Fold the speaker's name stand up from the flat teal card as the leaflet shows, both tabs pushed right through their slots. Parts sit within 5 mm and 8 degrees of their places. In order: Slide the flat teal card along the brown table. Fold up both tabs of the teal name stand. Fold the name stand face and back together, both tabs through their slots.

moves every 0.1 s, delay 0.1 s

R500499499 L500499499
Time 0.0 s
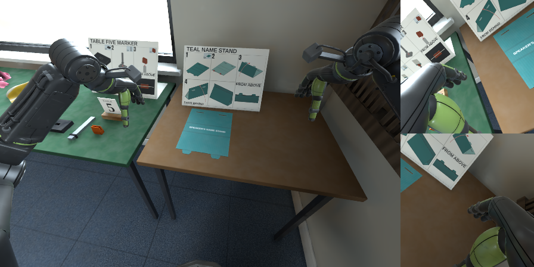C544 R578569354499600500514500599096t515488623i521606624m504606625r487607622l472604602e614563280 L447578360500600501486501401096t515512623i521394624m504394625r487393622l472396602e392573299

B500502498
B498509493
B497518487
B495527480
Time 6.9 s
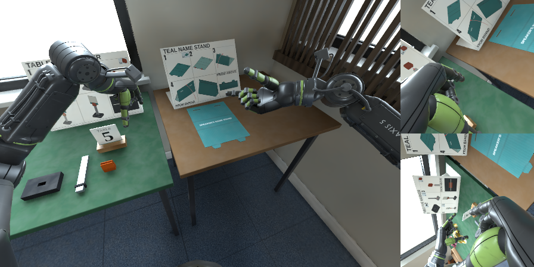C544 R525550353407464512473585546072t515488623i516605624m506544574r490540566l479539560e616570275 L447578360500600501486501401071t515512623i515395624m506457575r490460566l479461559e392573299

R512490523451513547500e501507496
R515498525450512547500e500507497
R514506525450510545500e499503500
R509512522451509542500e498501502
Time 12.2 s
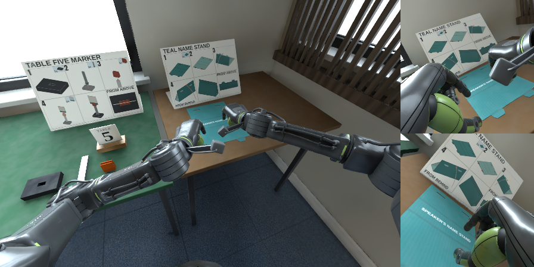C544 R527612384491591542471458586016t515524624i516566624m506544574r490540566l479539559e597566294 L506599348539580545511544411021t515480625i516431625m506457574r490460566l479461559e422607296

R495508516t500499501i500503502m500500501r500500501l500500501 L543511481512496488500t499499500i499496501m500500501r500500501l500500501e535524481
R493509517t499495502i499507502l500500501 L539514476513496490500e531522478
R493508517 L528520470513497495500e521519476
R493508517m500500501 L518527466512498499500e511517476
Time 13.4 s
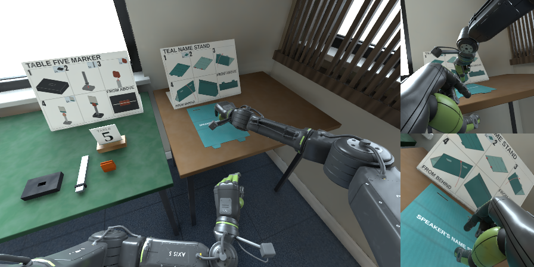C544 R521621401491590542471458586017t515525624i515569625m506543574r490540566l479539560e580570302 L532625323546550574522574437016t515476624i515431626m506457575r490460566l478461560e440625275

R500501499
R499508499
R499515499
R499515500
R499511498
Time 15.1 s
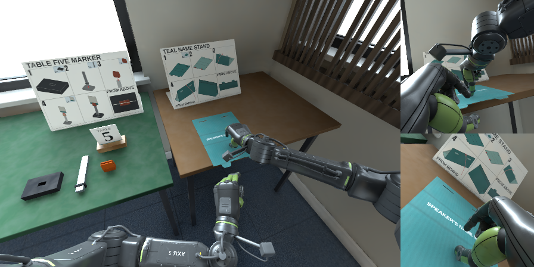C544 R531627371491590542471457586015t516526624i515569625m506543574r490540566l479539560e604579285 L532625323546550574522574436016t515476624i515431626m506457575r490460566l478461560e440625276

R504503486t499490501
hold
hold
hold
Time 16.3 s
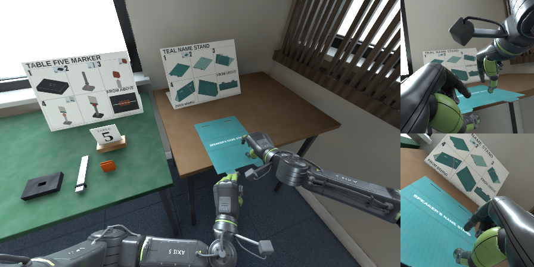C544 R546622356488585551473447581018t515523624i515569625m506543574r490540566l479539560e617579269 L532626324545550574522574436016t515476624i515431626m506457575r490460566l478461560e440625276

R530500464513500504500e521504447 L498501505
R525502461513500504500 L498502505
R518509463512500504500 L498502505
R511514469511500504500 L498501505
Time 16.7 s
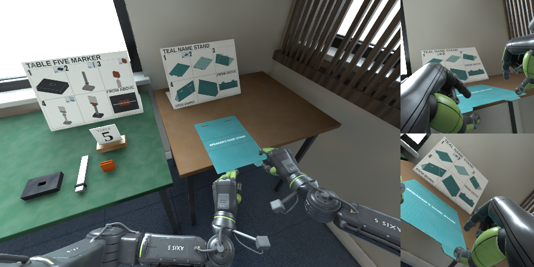C543 R558622341484573566477432569017t515524624i515569625m506543574r490540566l479539560e626581247 L531626327546550573521574436016t515476624i515431626m506457575r490460566l478461560e439624277

R504510482507499503500 L498501503
hold
hold
R499500500
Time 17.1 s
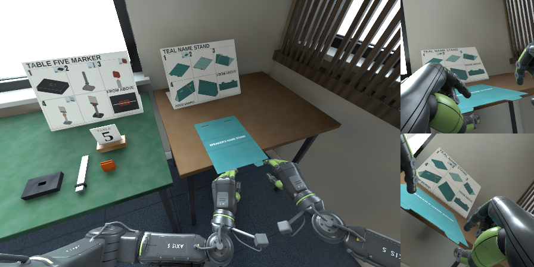C543 R560625335481567572479426563017t515524624i515569625m506543574r490540566l479539560e627583237 L531627328546550573521574436016t515476624i515431626m506457575r490460566l478461560e438624278

hold
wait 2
R499499501 L499498500
R498499501
hold
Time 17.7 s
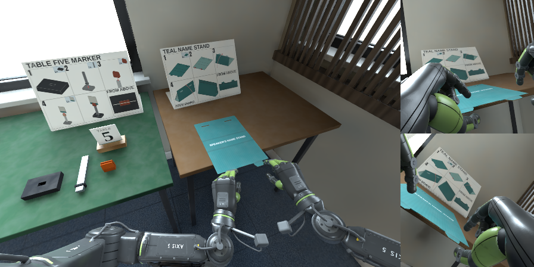C543 R560625335481567572479426563017t515524624i515569625m506543574r490540566l479539560e627583237 L531627328546550573521574436016t515476624i515431626m506457575r490460566l478461560e438624278

hold
hold
R499504502508501502500 L498504501506500502500
R499510504515501505500 L498508504511501503500
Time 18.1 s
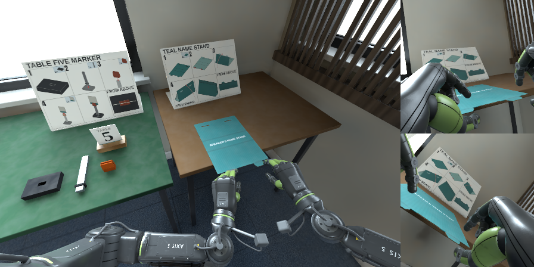C543 R560625336481566573479425562017t515524624i515569625m506543574r490540566l479539560e627583237 L531627328546549574521575437016t515476624i515431626m506457575r490460566l478461560e438624278

R498512504518500506500 L498510506512501504500
R497511506519500506500t500504500i500496500 L497509506512500504500t500499500i500502500
R496510507518500506500t500507499i501493499m500500499l500500499 L497507507514500504500t501493498i501508498m500500499l501500499
R496508508518500506500t500503500i500497500m499500500l501500500 L497506509515500505500t500496500i500503500
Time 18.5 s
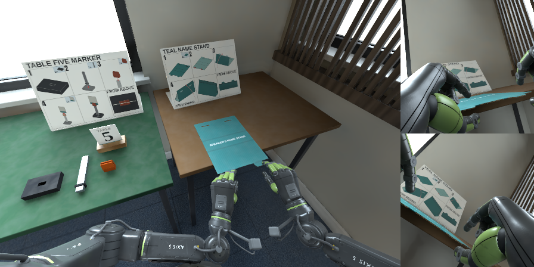C543 R560630338477542588487409540015t515526624i515567625m506543574r490540566l479539560e621594238 L530631331544538582515586452016t515475624i515432626m506457575r490460566l478461560e438623279

R495506511518500506500t500509498i501492498m500500499r500500499l500500499 L496505511516500505500t501491498i501509498m500500499r500500499e504494511
R494505512517499506500t500499500i500501500m500500501r500500501l501500500 L495504511516500505500t501486497i502514496m500500497r500500497l500500497
R496502508510499503500i499501500 L496502508510500503500t499501500i499498500m500500501r500500501l500500501
R498500502503500501500i499504501r500500501l500500501 Lt499506502m500500501r500500501l500500501
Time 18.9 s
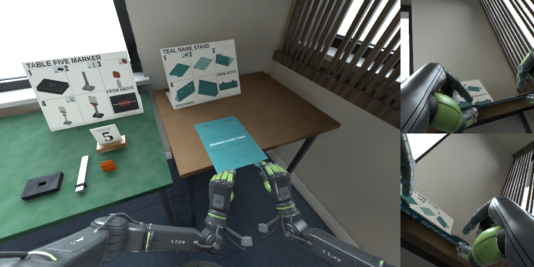C544 R558632343473517595495401516006t515532623i516562624m506543574r490540566l479539559e611605245 L528633336541521589509596473000t516463622i517445623m506457572r490460564l479461558e439622282

hold
Rt500504501i500497501 L500498499500500500500t500499501i500501501
Lt500494500
Rt500505500i501495500 L499499500t500493500
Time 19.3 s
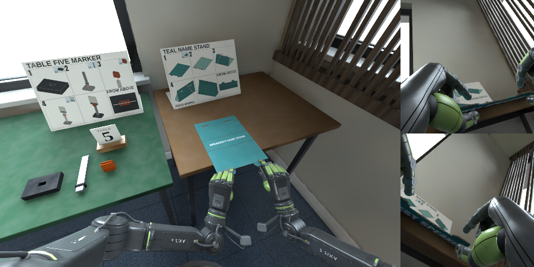C543 R558632343474516595495401515009t515530624i515564626m506543575r490540567l479539560e610606246 L528632336541520589508596474008t515470625i515437625m506457574r490460566l479461559e440621283

Rt500506500i501493500 Lt500494500i500505500
Rt500505500i501493500 Lt500495500i500505500
Rt499505500i500494500 Lt500495500i501505500
Rt500505499i501493499 Lt500495500i501506500
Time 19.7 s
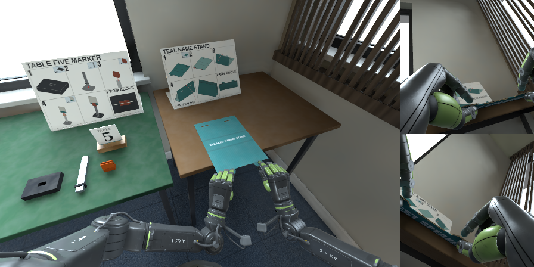C544 R558632343474516595495401515000t515537625i516556626m506543575r490540567l479539560e610606246 L528632336541520589508596474000t515462625i516443626m506457574r490460566l479461559e440621283

Rt500505499 Lt500495500i501505500
Rt500501499i500497499 Lt500495498i500505498
Rt501511496i502489495m500500498r500500498l500500498 Lt502485494i503515494m500500498r500499498l500500498
Rt503521491i504479490m500500497r500500497l501500497 Lt503475488i504523488m500500497r500500497
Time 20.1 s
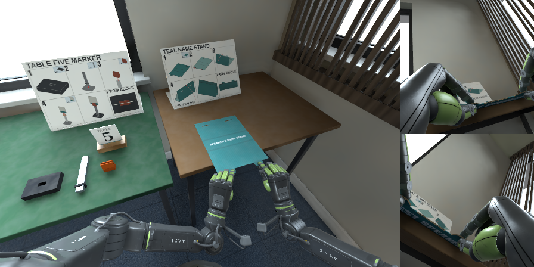C544 R558632343474516595495401515000t515538624i516553626m506543575r490540566l478539560e610606246 L528633336541520589508596474000t515460625i516446626m506457574r490460566l479461559e440621283

Rt503528487i505474486 Lt504472487i505526486m500500497l501500497
Rm500500497r500500497l501501497 Lt503473487i504527486m500500497r500500497
Rt503526488m500500497r500500497 Li504526486m500500497r500500497l501499497
Rm500500497l500500498 Lm500500497
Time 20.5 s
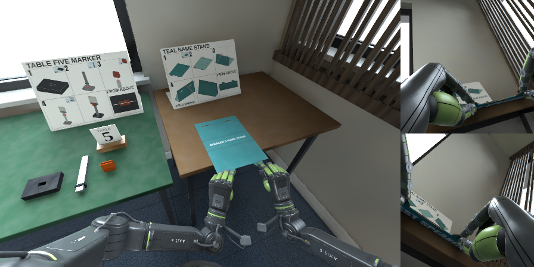C544 R558632343474516595495401515000t515541624i517552625m506544571r490540563l479540556e610606246 L528633336541520589508596474000t515458624i517447625m506456570r490460562l479461556e440621283

Rm500500497r500500497l500500498 Lt504473487m500500497r500500497l500500498
R500498500496500498500 L499498500496500499500m500500497l500500498
R500496500489500496500m500500497r500500497l500501498 L499497500488500496500
R500494500484501494500 L499496500484500495500m500500497r500499498l500499498
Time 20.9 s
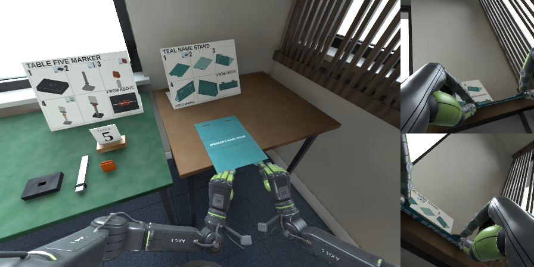C544 R558631343474520594494402520000t515541624i517552625m506544568r490540560l479540554e611606245 L528632336542524588510595470000t515458624i517447625m506456567r491460559l479460554e439621283

R500494499482501493500m500500497r500501498l500501498 L498496500483500494500
R500494499482500494500e517480494 L498496500482500494500
R500495500483500494500m500501497r500501498l500501498 L498496500482500494500m500499498r499499499l500499499
R500494501483500493500 L498496501483500495500e497500499
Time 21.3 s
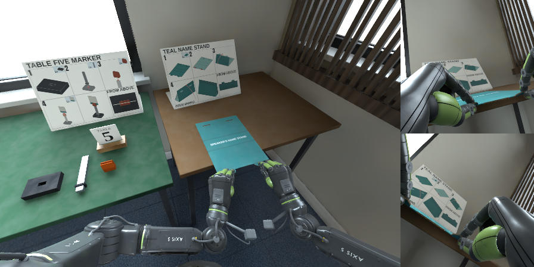C543 R558630343477543587487410541000t516541624i517552625m506544565r490541558l478541552e618598242 L528632336544540580517584449000t515458624i517447625m506456564r491459558l479459552e437622281

R500494502483500493500 L498496501483500495500e497499500
R500494502483500494500r499502499 L498496501483500494500r500499499e498499500
R499494502483500494500 L498497501482500494500
R499495502482500494500 L498497501482500495500
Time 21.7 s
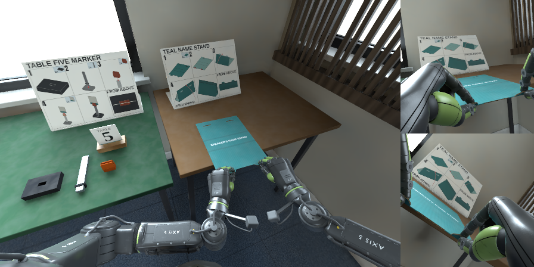C543 R558629343482568571479427565000t516541624i517552625m506545563r490542556l478542551e622591242 L529630336549557566524564427000t515458624i517447625m506455563r490458557l478458551e435622281

R499495502482500494500 L498498501483500495500
R500496503483500493500 L498498502483500494500
R500496503483500493500 L498498502482500494500e501498505
R500496503482501494500 L498498502482500494500
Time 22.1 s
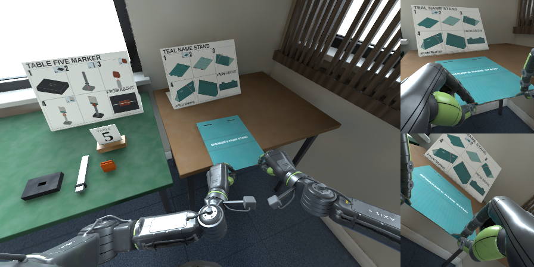C544 R557629343488584554473445579000t516541624i517552625m506545563r490543556l478542551e625581250 L528630336554566552528544415000t515458624i517447625m506455563r490458556l478458551e435622280

R499496503482501494500 L498499502483500495500
R499496503482500493500 L497499502483500495500
R499497503482500493500 L497499502482500494500e501496507
R499497504483500494500 L498499502482500494500t505472487i505525487r500499499
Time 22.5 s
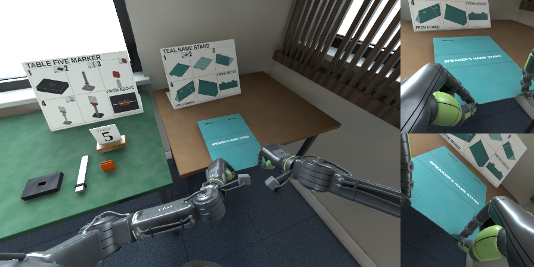C544 R557628344496595530470471591000t516541624i517552625m506545563r490543556l478542551e625571260 L528629336560573534531518407000t515458624i517447625m506455563r490458556l478458551e436621282

R499497504483500494500e490479526 L497499502483500495500
R499498504482501494500 L497500501483500495500
R499498504482501493500 L497500502482500494500
R499498503483500493500 L497501502482500495500
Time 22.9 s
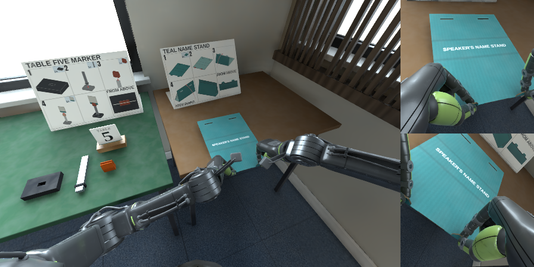C544 R557628344505600501468501595000t516541624i517552625m506545563r490543556l478542551e621563271 L528629336567573512531487406000t515458624i517447625m506455563r490457556l478458551e437620285

R499499503483500494500 L497501502483500495500e501495507
R500500504483501494500 L498501502483500495500
R499500504483501493500 L497501502482500495500
R499500504482500493500 L497502502482500494500
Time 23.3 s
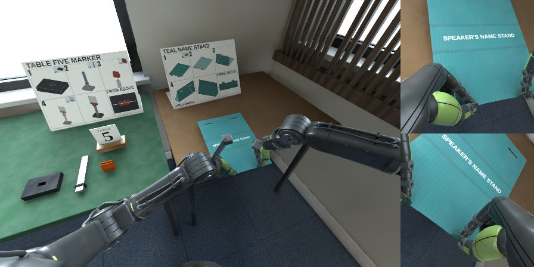C544 R557628344514596475469528591000t516541624i517552625m506545563r490543556l478542551e614559281 L528629337573568493528461413000t515458624i517447625m506455563r490457556l478458551e438619287

R499501503482500493500 L497502502483500494500
R499500502487500495500 L497502501487500496500
hold
L498500500
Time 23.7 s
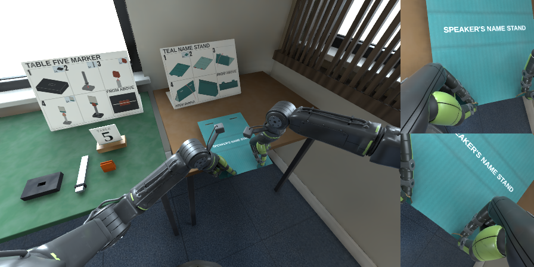C544 R557628344521587455472549582000t516541624i517552625m506545563r490543556l478542551e604558290 L528629337578559479524441423000t515458624i517447625m506455563r490457556l478458551e439618288

hold
hold
R501500501501501500500 L498501500501499501500
R501499499507501502500 L499500499507499503500
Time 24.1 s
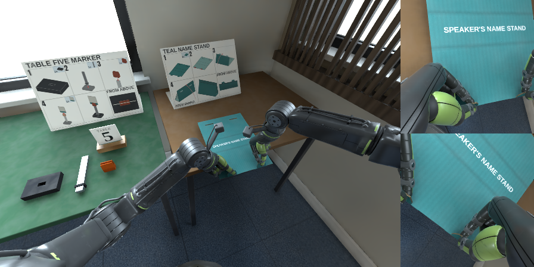C544 R557628344521587455472549582000t516541624i517552625m506545563r490543556l478542551e604558290 L528629337578559479525441423000t515458624i517447625m506455563r490457556l478458551e439618288

R502498496513501504500 L499499497513500505500
R502497495515500505500 L499498496515500505500
R502498495516500505500t501520492i503481491 L499499496516499506500t504479490i504519491
R502499496516500505500t500507498i501493498 L499499497516499506500t501493498i501507498e496501498
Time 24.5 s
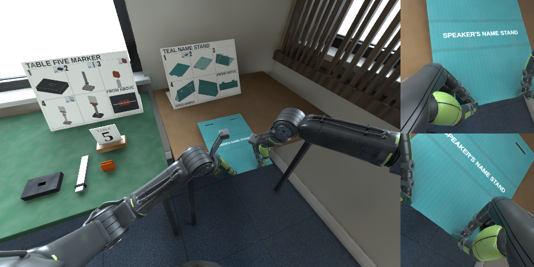C544 R557628344517593469470535589000t516541624i517552625m506545563r490543556l478542551e610558285 L528629336575565488527454415000t515458624i516447625m506455563r490457556l478458551e438619287

R502499496516500506500t500499500i500501500 L499499497516500506500t500501500i500499500
R502498496516501506500t500497500i500503500e518503477 L499498496516500505500t500503500i500497500
R502497495516501506500t500495499i499504499 L500497496517499505500t500505500i500495500
R500496494516500506500t499488499i498513499m500499505r500498504l500498504 L500496496517499505500t500514499i499486499m500501505r500502504l500501502
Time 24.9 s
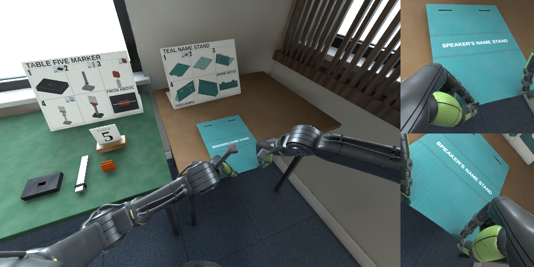C544 R558627343508599494469508595000t516538624i517554625m506545563r490543556l478542551e618560275 L528629335568573507530480407000t515461625i516445625m506455563r490457556l478458551e437619286

R500497494515500505500t499488500i498512500m500499504r500499504l500499503 L501495496515500505500t499514499i498484499m500501504r500501503l500502505
R499497496509500503500t499492501m500499508r500498507l501498506 L500497497509500503500t499509500m500501508r500502507l500501504
Ri499503501 Lt500502500i499498500r500501504
R499499500501500500500m500501504r500500504l500500503 L499499500i500503501m500500503l501501503
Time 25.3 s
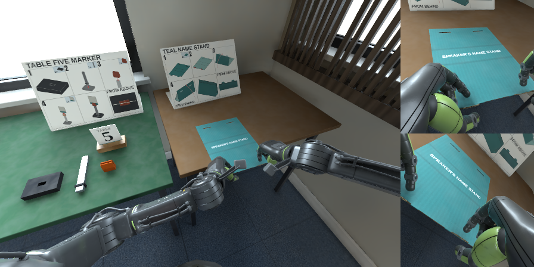C544 R558626342502599511468490594013t515527624i515567625m506543569r490541561l478540556e623563267 L529628335564574520531499405016t515474624i515430624m506457569r490459561l478460555e437620284

Rm500500502r500500502l500500502 Lm500500502r500500502
Rm500500502r500500502l500500502 Lm500500502r500500502l501501503
Rm500500502 Lr500500502
Rm500500502r500500502 Lm500500502r500500502l500500502
Lm500499502r500500502l500500501
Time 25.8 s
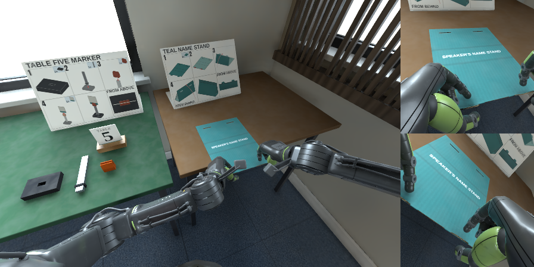C544 R558626342502599512469489594013t515527624i515567626m507543573r490541566l478539559e623563267 L529628335564574520531498405013t515473624i515433625m507457573r490460565l479461559e437620284

R499499499
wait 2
R499491495506500501500t500497500i500502500 L500487497t500503500i500498500
R499484491512501503500 L500474496e507494510
R497485489515501503500t500498500 L498465504499500500500i500498500e508489518
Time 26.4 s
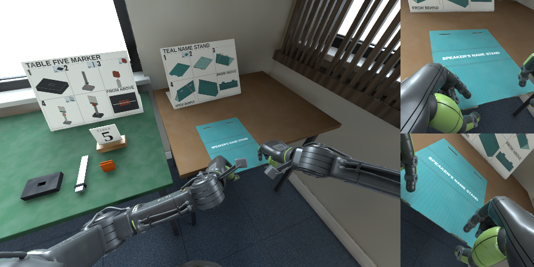C544 R558625341502599515469486594014t515527624i515567626m507543574r490541566l478539559e624563265 L529626334564574520531498405013t515473624i515433625m507456574r490460566l479461560e438620284

R494492489515501502500 L494464516497501501500e508485523
R488498489516502501500 L489465528495501502500e506481526
R482502488516502500500 L487466536495501502500e503475530
R476504485517502499500 L487471542495501501500e495467534
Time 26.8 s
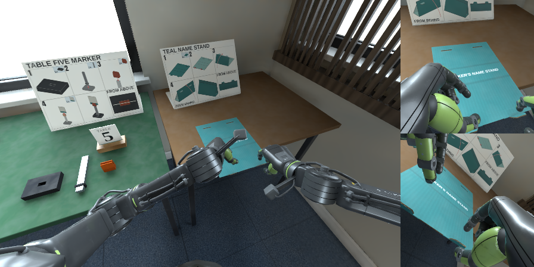C544 R555622337500592540472462588017t515524624i515569626m507543574r490541566l478539559e626569258 L526610343563576516531494405017t515476624i515431625m507456574r490460566l479461560e441614294

R475505484518502500500 L487475546495500501500e493466532
R481505487518502501500 L487479548496500502500
R489506491517501502500 L489481549496501502500
R495506495516501504500 L491484550496501501500
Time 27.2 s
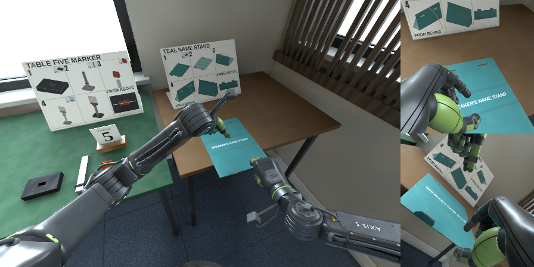C544 R547624333501579562475440576017t515524624i515569626m507543574r490541566l478539559e623581256 L521600363561578510530488405017t515476624i515431625m507456574r490460566l479461560e440601306

R499507497515500504500 L492486551496500501500
R500507498514500504500 L493490552497500501500
R500507498513500504500 L493492552498500501500
R499507498513500504500 L493495552498500501500
